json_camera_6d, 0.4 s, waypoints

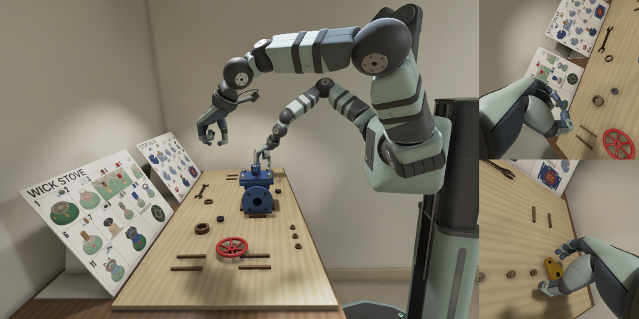R 124 26 1226, 6 98 18, -70 -9 71, 55, tips 13 5 105, 20 73 105, 5 73 105, -8 34 56. L -68 -35 650, 7 97 24, 87 6 -50, 11, tips 14 -22 91, 14 -57 92, 5 -36 62, -8 -34 55. Base. Camera 417, -6 -97 -24
{"right": {"position": [0.124, 0.026, 1.226], "rotation": [-0.716, 0.168, -0.678, -0.696, -0.095, 0.711], "gripper": 0.055, "thumb": [0.013, 0.005, 0.105], "index": [0.020, 0.073, 0.105], "middle": [0.005, 0.073, 0.105], "ring": [-0.008, 0.034, 0.056]}, "left": {"position": [-0.068, -0.035, 0.650], "rotation": [0.494, -0.246, 0.834, 0.866, 0.058, -0.496], "gripper": 0.011, "thumb": [0.014, -0.022, 0.091], "index": [0.014, -0.057, 0.092], "middle": [0.005, -0.036, 0.062], "ring": [-0.008, -0.034, 0.055]}, "base": [0.000, 0.000, 0.000]}

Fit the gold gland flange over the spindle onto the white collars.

{"right": {"position": [0.138, 0.038, 1.288], "rotation": [-0.855, 0.177, -0.488, -0.515, -0.167, 0.841], "gripper": 0.055, "thumb": [0.013, 0.006, 0.105], "index": [0.020, 0.073, 0.105], "middle": [0.005, 0.073, 0.105], "ring": [-0.008, 0.034, 0.056]}, "left": {"position": [-0.067, -0.035, 0.650], "rotation": [0.494, -0.245, 0.834, 0.866, 0.057, -0.496], "gripper": 0.011, "thumb": [0.014, -0.022, 0.091], "index": [0.014, -0.056, 0.091], "middle": [0.005, -0.036, 0.062], "ring": [-0.008, -0.034, 0.055]}, "base": [0.000, 0.000, 0.000]}
